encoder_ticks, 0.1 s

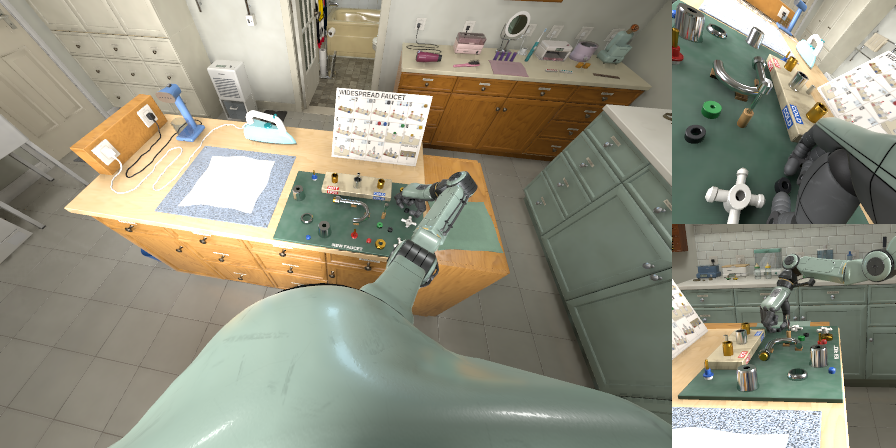R joints 49 45 51 37 -90 -80, 605 -407 12, 0 0 -100, 83 55 0, 13, tips 22 34 129, 23 79 131, 8 53 89, -14 48 79. Torso joints 654. Camera 100 -13 762, 55 -10 -83, -18 -98 0
2601,2555,2629,2465,1025,1134,13,22,34,129,23,79,131,8,53,89,-14,48,79,654

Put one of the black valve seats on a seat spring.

2601,2554,2628,2465,1027,1133,13,22,34,129,23,79,131,8,52,89,-14,48,79,654
